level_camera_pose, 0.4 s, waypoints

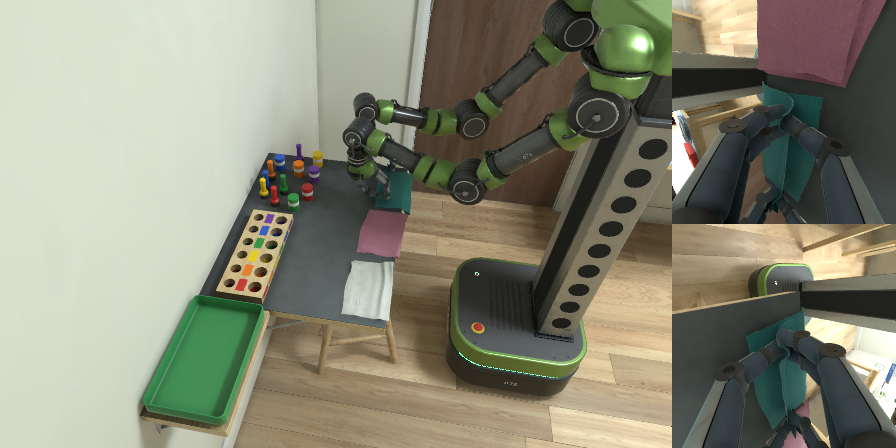R 180 1014 1341, 63 77 -12, 75 -64 -15, 0, tips 0 -5 145, 12 1 146, -12 6 147. L 153 1014 1200, 63 77 -12, -75 64 15, 0, tips 0 4 146, 12 -6 148, -12 -3 146. Base. Camera 1045, 0 69 72, 100 0 0
R545753585563577488575436485000t500500500i500500500m500500500 L538753550563577488425564515000t500500500i500500500m500500500 B500500500

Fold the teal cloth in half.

R544753584563577488575436485000t500529481i500478487m500476487 L538753549t500469480i500528484m500523486
